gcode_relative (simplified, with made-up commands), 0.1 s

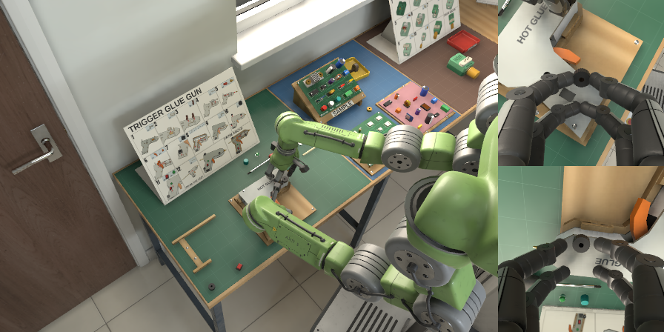R 541 -73 814, 7 -1 -100, 9 100 0, 29, tips 18 -22 146, 18 22 147, -18 22 147, -18 -22 147. L 472 57 815, 14 -51 -85, -97 -25 -1, 13, tips 18 15 146, 18 -15 146, -18 -6 143, -18 6 143. Base. Camera 122 643 2009, 36 -46 -81, -80 -61 0

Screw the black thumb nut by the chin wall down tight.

T1 G91 G1 X-1.1 Y3.8 Z-0.5 A0.1 B-0.1 C12.6 S28.6
T2 G91 G1 X0.0 Y0.0 Z0.0 A0.0 B0.0 C0.0 S0.0
